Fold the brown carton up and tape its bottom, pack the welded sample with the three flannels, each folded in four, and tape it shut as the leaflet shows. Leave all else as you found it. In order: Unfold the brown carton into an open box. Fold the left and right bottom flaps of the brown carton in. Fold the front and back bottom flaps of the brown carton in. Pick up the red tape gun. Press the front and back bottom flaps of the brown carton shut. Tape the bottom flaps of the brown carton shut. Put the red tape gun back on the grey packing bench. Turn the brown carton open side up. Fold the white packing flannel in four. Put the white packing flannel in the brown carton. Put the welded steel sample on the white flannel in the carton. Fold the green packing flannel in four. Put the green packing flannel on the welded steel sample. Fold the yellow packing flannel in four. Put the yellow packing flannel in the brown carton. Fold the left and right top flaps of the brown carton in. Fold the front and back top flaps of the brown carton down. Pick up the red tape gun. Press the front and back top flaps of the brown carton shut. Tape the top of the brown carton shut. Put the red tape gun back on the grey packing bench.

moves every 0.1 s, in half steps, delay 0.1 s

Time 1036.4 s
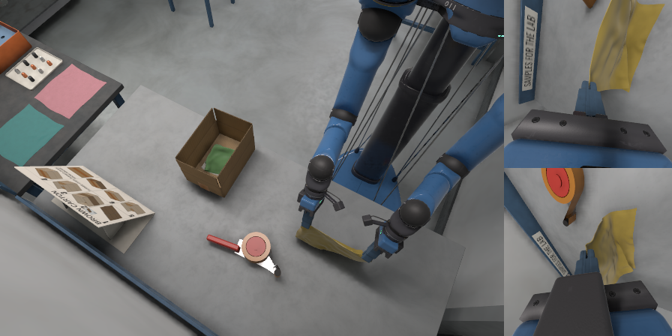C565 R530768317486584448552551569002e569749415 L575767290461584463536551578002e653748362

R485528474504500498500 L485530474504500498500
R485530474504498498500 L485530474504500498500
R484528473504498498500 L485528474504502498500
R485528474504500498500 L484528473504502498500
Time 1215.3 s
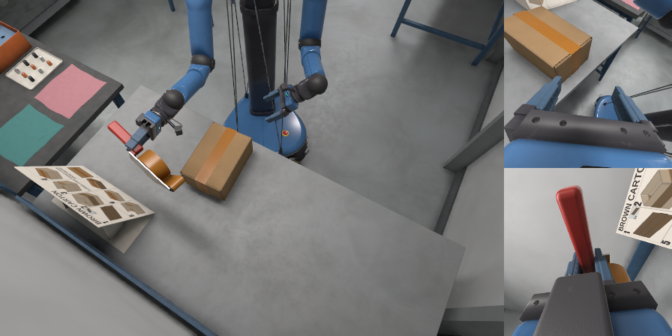C565 R390719367451492413471595508026e433754491 L499770440419559496494500600094e548760519

R496548483516504470500
R502548485516502470500
R506548487516502470500
R511548490518502471500
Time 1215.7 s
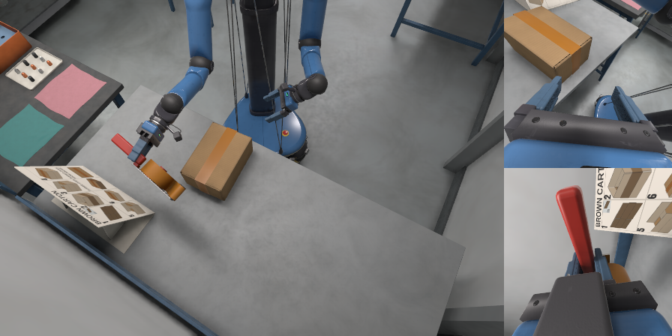C565 R389732363450518415495597523026e433752486 L499770440419559496494500600094e548760519

R514546492520502472500
R518546494520500472500
R521544497520500472500
R524540499520500472500
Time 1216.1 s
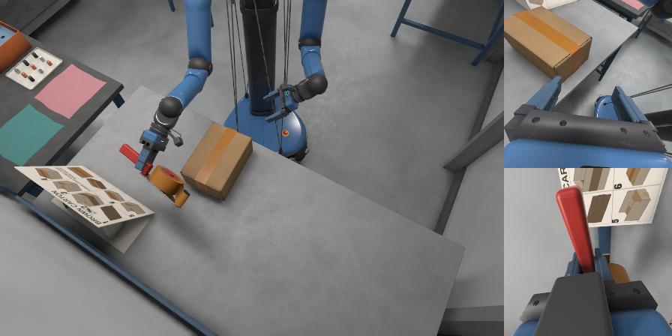C565 R392744361456541420515591539026e432750481 L499770439419559496494500600094e548760519

R531538500520498472500
R534536502521498473500
R536534506520498475500
R539530510520498475500
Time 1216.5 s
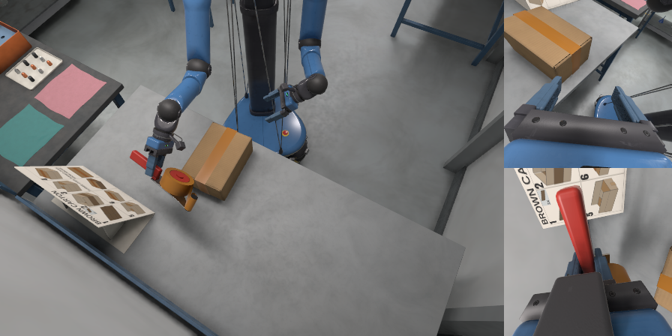C565 R399753361466562429531579553026e432747476 L499770440419559496494500600094e548760519

R539528513523496474500
R542522512523496474500
R544520516523496474500
R545516518524494477500
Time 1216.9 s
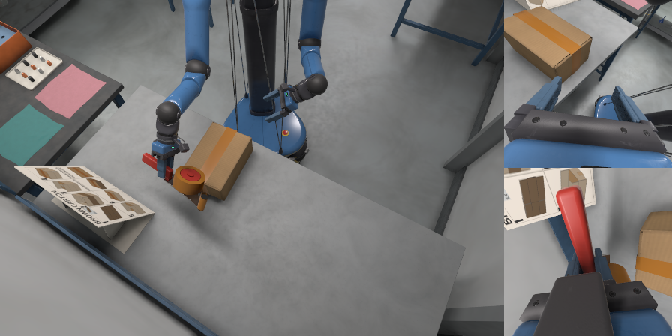C565 R408759363481579441542561567026e431744472 L499770440419559496494500600094e548760519

R545512523524492477500
R546508524524492477500
R547504527525492478500
R544498527524492480500
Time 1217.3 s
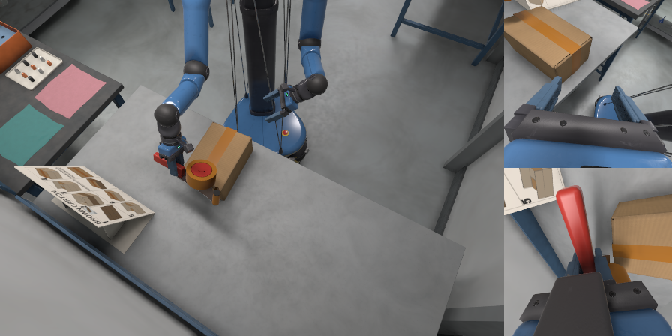C565 R418763368498590457546539580026e431741467 L499770440419559496494500600094e548760519

R540496527520492482500
R531494522517494484500
R522494518512496489500
R511494512507496493500
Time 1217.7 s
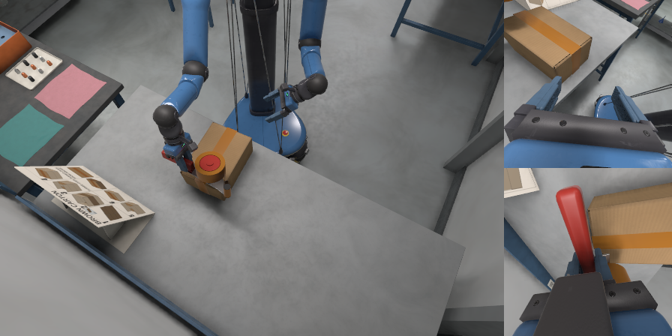C565 R426763373509595470545522587026e431738463 L499770439419559496494500600094e548760519

hold
R502496501
hold
R502496501499500497500
R501496503500500496500
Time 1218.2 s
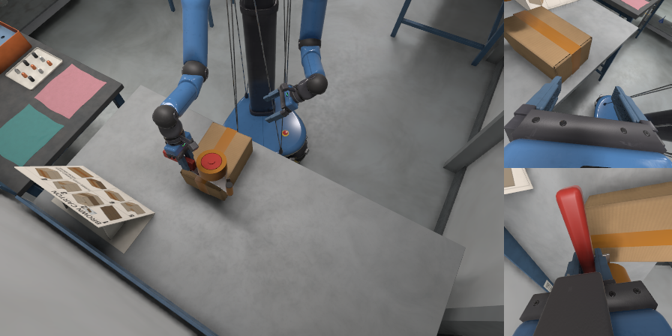C565 R427762374512596474544518588026e431737462 L499770440419559496494500600094e548760519

B504501501
B509502502
B513503503
B516504503
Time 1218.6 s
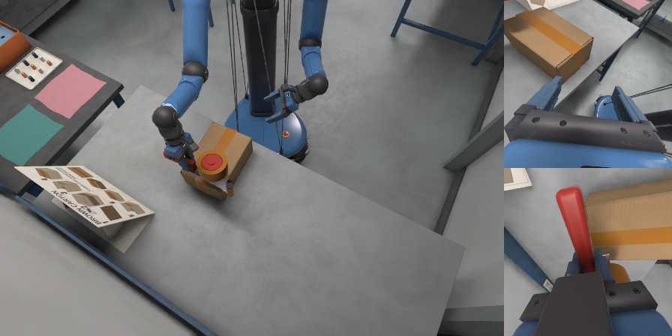C565 R428762372513596474544518588026e431737460 L500770438419559495494500600094e548760517

B520505504
L500500500 B523506505
B526506506
B529507506
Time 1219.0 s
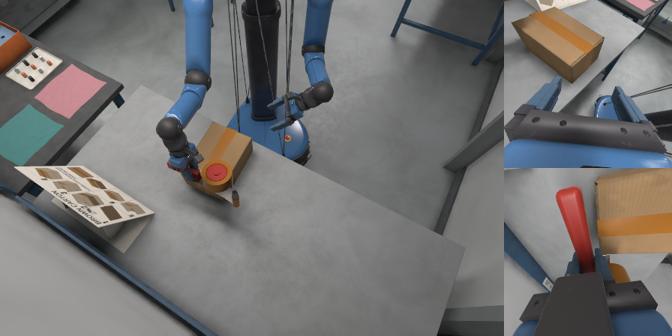C565 R433762362514596475542518589026e435737451 L504770428419559494493500600094e551760509

B532507506
R501498498 B533508507
B534508508
B535509507
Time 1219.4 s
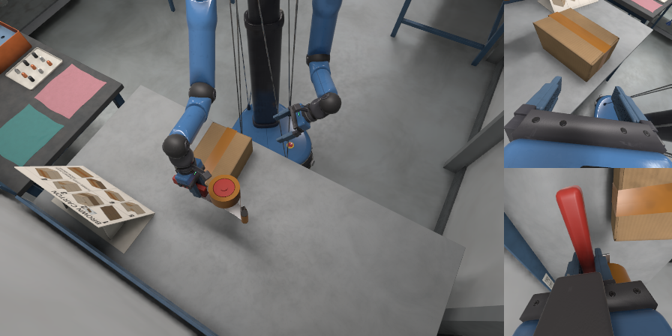C565 R441763346514596475540518590026e440737436 L510770414419559492491500600094e555760496

B535509507
B535509507
B534508507
B533508507
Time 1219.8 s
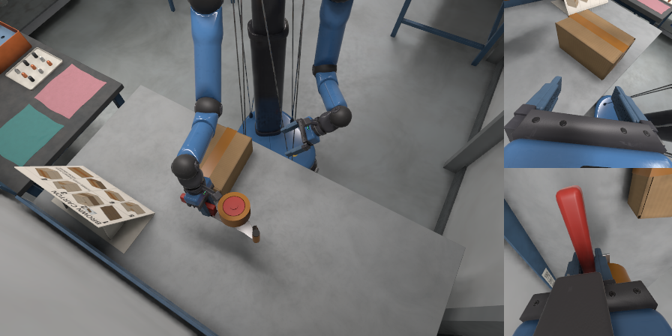C565 R448762331515596475539518591026e447737419 L516770400420559491489500599094e560760482

B531507507
B528507506
B525506506
B523505505
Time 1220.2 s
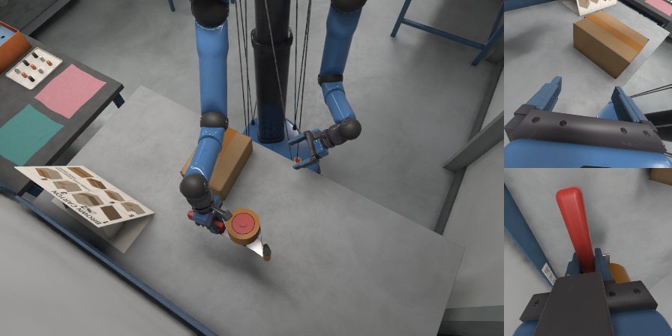C565 R457763315515596476537517591026e453737404 L523771385420559489486500599094e565760470

B520504504
B516504503
B512503502
B507502502
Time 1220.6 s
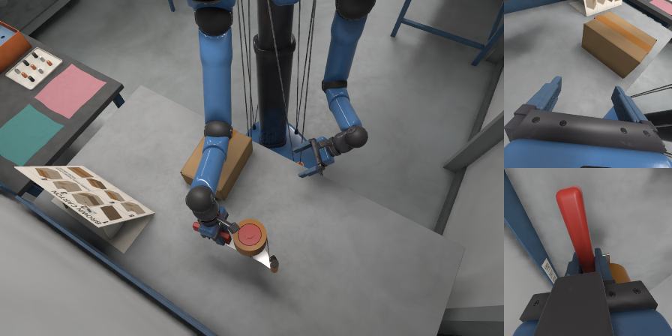C565 R462763306515596476535517592026e457737395 L527771378420559488485500599094e568760462

hold
hold
hold
hold
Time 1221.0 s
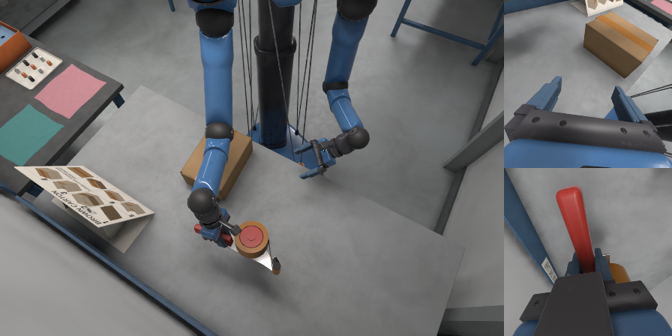C565 R463763305515596476535518592026e458737393 L528770377420559488485500599094e569760460

hold
hold
hold
hold
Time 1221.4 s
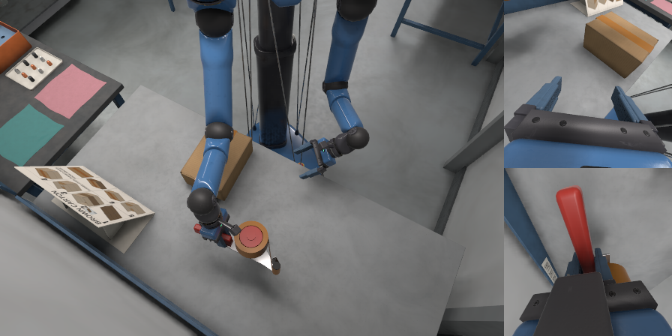C565 R463763305516596476535518592026e458737393 L528770377420559488485500599094e569760460

hold
R500506504501500498500
R501520506504500498500
R504534505507500497500
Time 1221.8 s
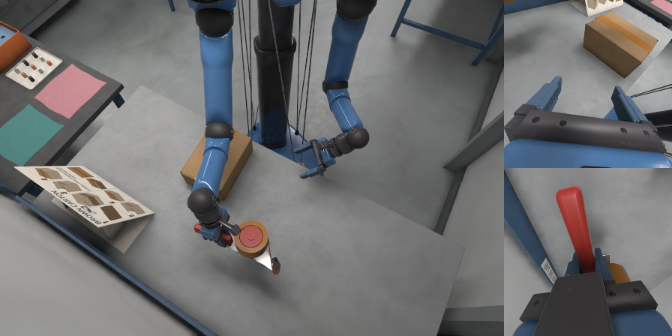C565 R463764306515596477535517592026e458737393 L528770377420559488485500599094e569760460

R506542506508500495500
R506552509509500496500
R504560512512500496500
R504562512512498496500
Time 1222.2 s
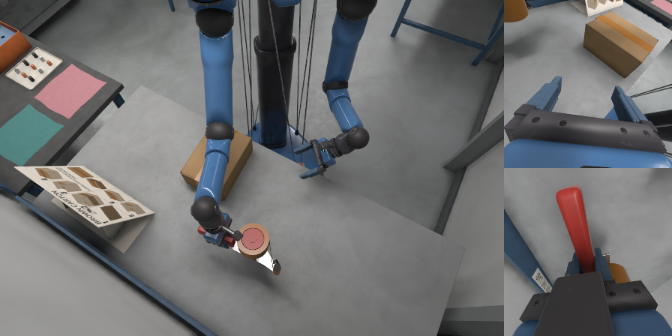C565 R464776307516597484535509593026e458738394 L528770377420559488485500599094e569760460

R505562510512498496500
R505562508509500496500
R504562505507500497500
R502562504
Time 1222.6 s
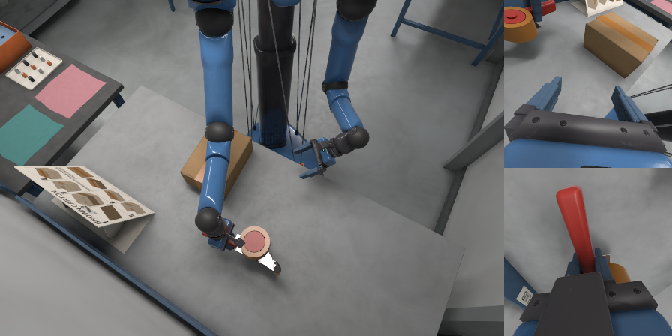C565 R465789309518598492535501594026e458737393 L528770377420559488485500599094e569760460

R501560503
R501554503499500497500
R501546503
R501534503
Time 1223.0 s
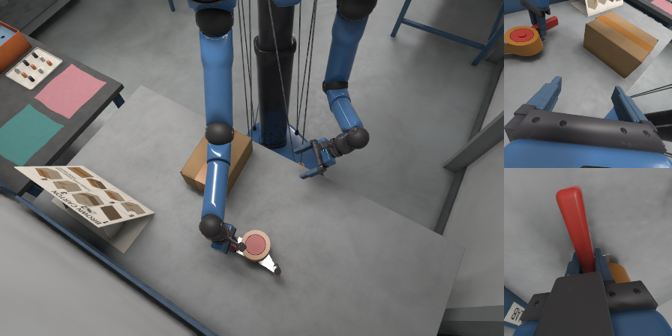C565 R465805309518598494535500594026e458737392 L528770377420559488485500599094e569760460

R500522500
R500506500
hold
R501496503
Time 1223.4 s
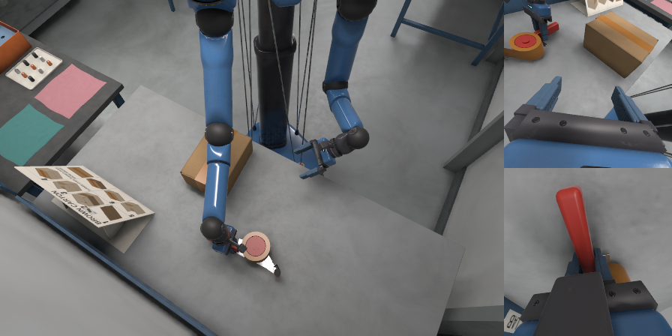C565 R465809309518598494535500594026e458736391 L528770377420559488485500599094e569760460

hold
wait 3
R502494501
hold
hold
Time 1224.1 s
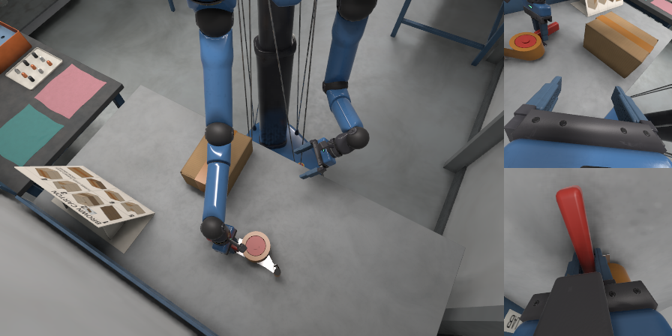C565 R465809309518598494535500594026e458736392 L528770377420559488485500599094e569760460

hold
R500498500
R500502500
R500502500
R502502501
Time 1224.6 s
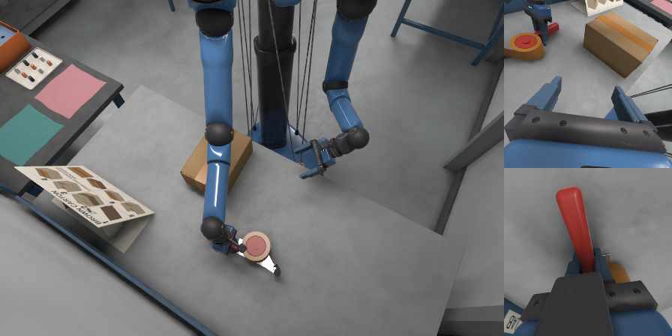C565 R465810309518598494535500594026e458736391 L528770377420559488485500599094e569760460

hold
hold
hold
R500500500500500500522
hold
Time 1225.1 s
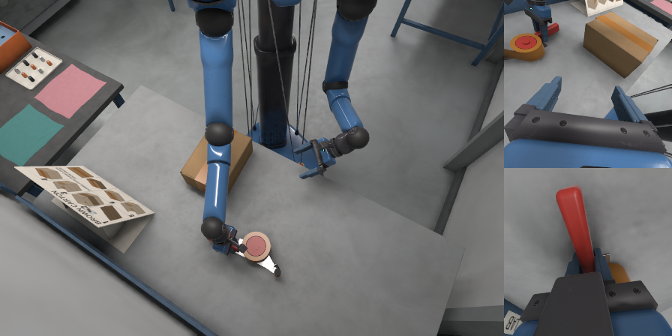C565 R465810309518598494535500594026e458736391 L528770377420559488485500599094e569760460

hold
hold
hold
hold
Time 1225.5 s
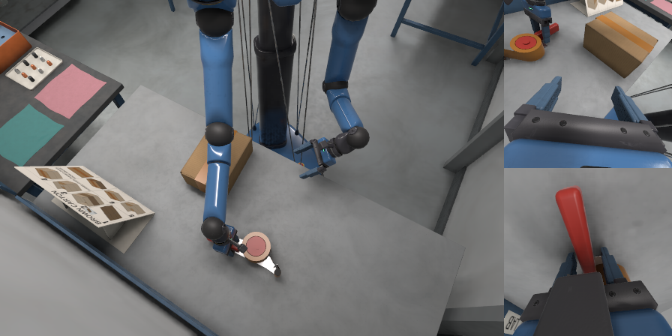C565 R465810309518598493535500594048e458736391 L528770377420559488485500599094e569760460

R500492500
R502480501
R501466503
R499450502500500500503
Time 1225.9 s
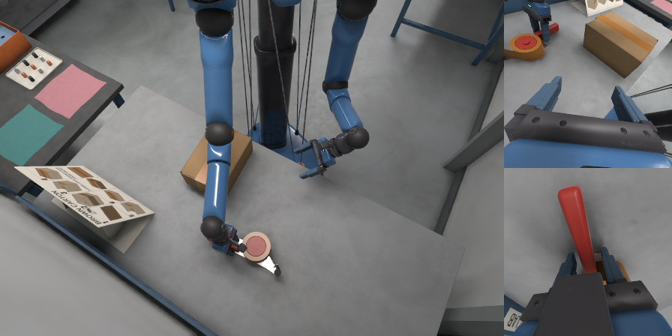C565 R465808309518598493535500594048e458736391 L528770377420559488485500599094e569760460

R501438503500500500505
R503428507498500499500
R505426515494500501512
R509430527490500501500
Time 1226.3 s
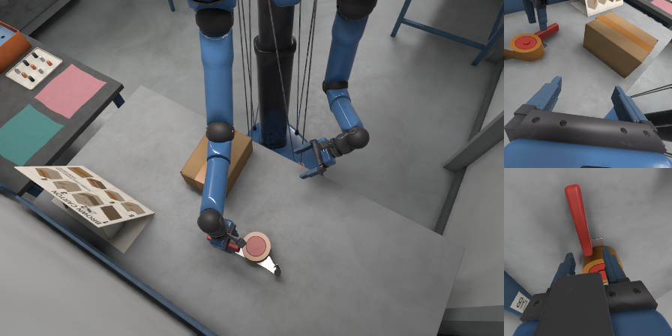C565 R465793310518598492535502594060e459738394 L528770377420559488485500599094e569760460

R514434539486500500509
R515436544483500501500
R515438544483500501508
R515438544483500501500
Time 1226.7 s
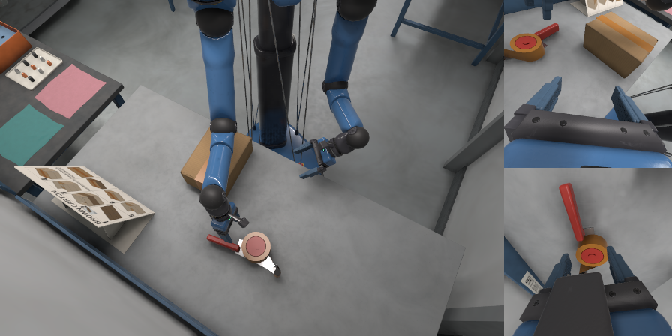C565 R468778319517596480535513593076e460746405 L528770377420559488485500599094e569760460

R515438544482500503508
R515438544482500503500
R514442542483500501506
R513448536484500499500
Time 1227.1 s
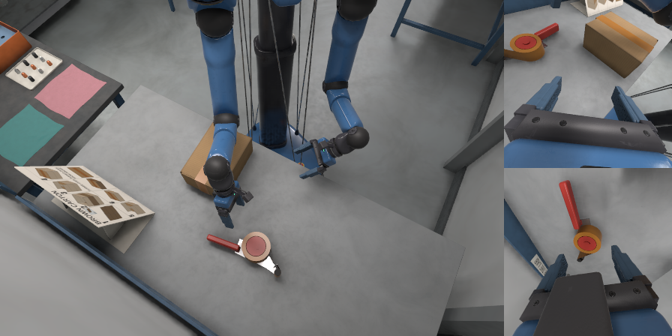C565 R471764329515593466535527590091e462752415 L528770377420559488485500599094e569760460

R510458530488500500503
R508470521493500500500
R504482512496500500500
hold
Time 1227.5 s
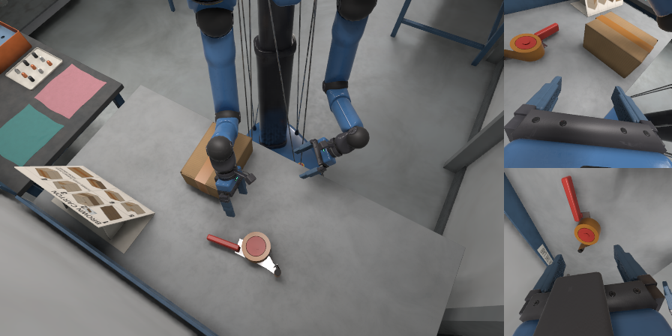C565 R473756334515590458535535587094e462754420 L528770377420559488485500599094e569760460

hold
R500500500
hold
B498502500
B492506500
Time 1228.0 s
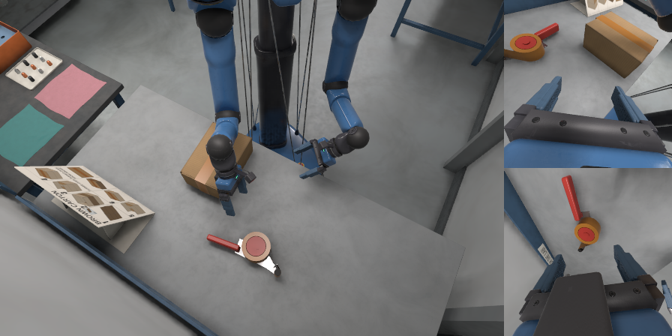C565 R473755335515589458535535587094e462754421 L528770377420559488485500599094e569760460

B483512500
B475519500
B468524500
B463528499
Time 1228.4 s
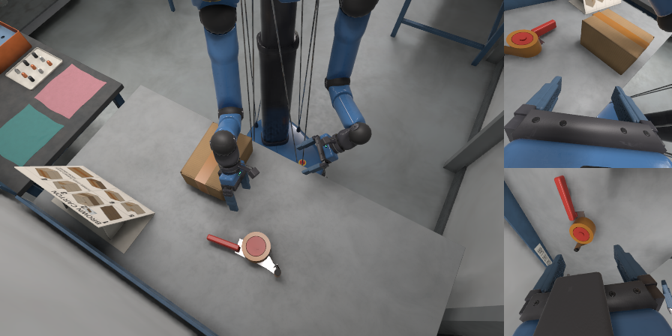C565 R477756341515590458535534587094e467754428 L531771383420559488485500599094e573760468

B460530499
B459531499
B461529500
B464527500
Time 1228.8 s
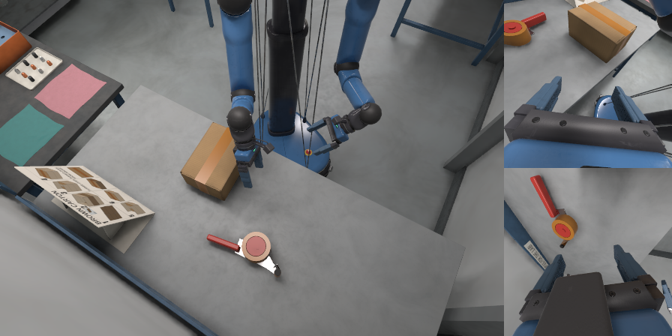C565 R487755359515589458535535587094e478754447 L542770401420559488485500599094e584760486

B470523500
B476518499
B484512500
B493505500
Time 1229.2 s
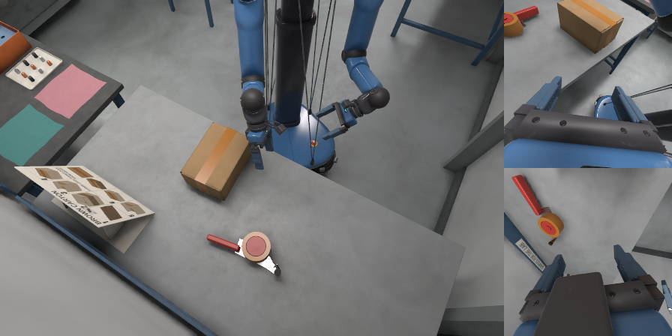C565 R498755377515589457535535587094e487754462 L552770419420558488485500599094e593760501

hold
hold
hold
hold
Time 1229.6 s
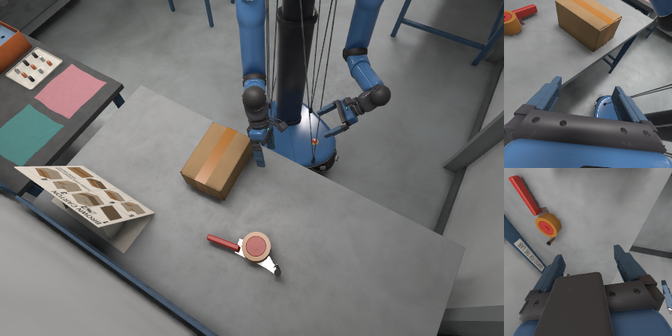C565 R498755377515589458535535587094e488754464 L553770420420559488485500599094e594760503

hold
hold
hold
hold
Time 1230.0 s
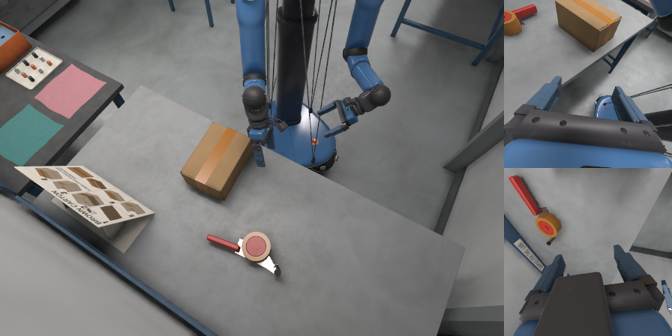C565 R499755378515589458535535587094e488754464 L553770420420559488485500599094e594760503

hold
hold
hold
hold
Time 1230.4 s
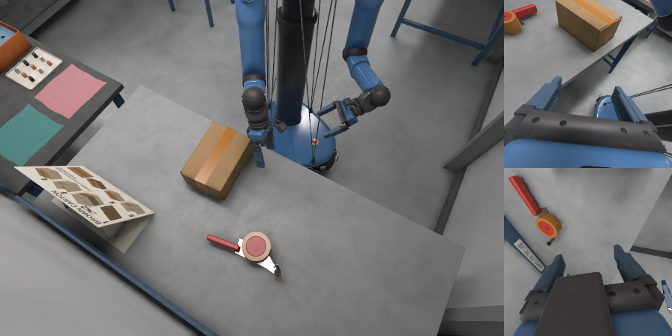C565 R498755377515589458535535587094e488754464 L553770420420559488485500599094e594760503

hold
hold
hold
hold
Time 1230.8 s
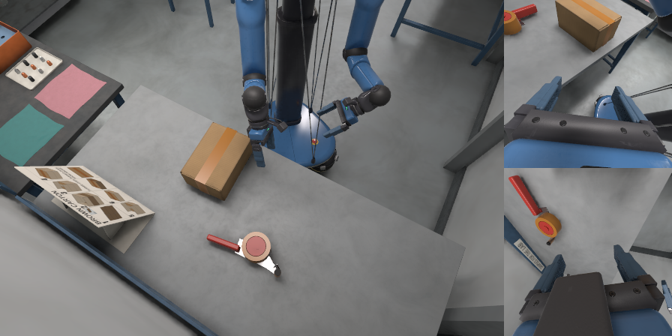C565 R498755378515589458535535587094e488754464 L553770420420559488485500599094e594760503

hold
hold
hold
hold
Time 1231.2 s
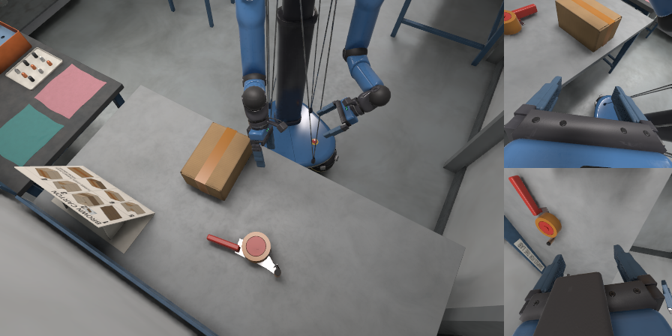C565 R498755378515589458535535587094e488754464 L553770420420559488485500599094e594760503

hold
hold
hold
hold
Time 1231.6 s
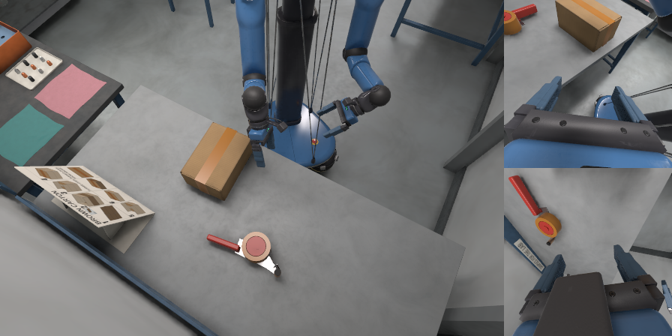C565 R498755378515589458535535587094e488754464 L553770420420559488485500599094e594760503

done
